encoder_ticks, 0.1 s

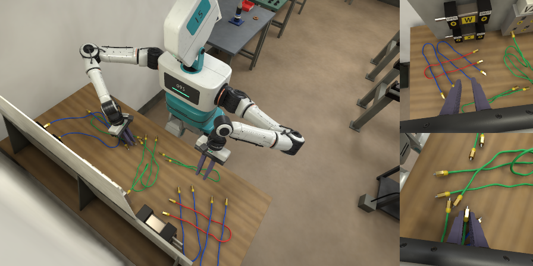R joints 99 52 -116 117 -82 58 -45, 381 -159 25, -6 27 -96, 97 23 1, 15. L joints 113 75 -86 130 -85 95 55, 400 302 240, 36 0 -93, 0 -100 0, 26. Torso joints 325. Base. Camera 767 444 1095, -51 -26 -82, -56 83 9
3180,2640,724,3376,1120,2710,1539,15,3337,2897,1072,3522,1075,3127,2677,26,325,0,0,2048

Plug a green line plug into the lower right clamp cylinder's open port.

3214,2652,749,3389,1153,2749,1551,0,3337,2897,1072,3523,1075,3127,2677,26,325,0,0,2048
